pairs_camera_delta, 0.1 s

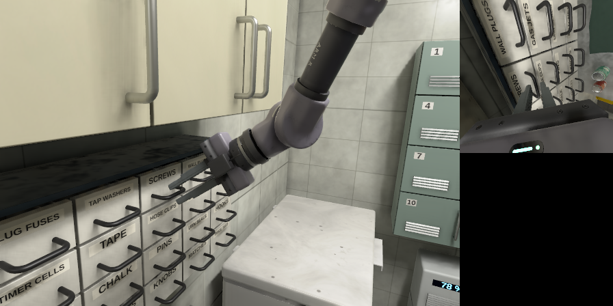R -101 78 589, -81 49 32, 49 87 -8, 21. Camera 1594, 3 -98 -21

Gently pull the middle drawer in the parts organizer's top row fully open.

position x=-9 y=+6 z=+4 rotation rx=+0.1 ry=+0.1 rz=+0.2
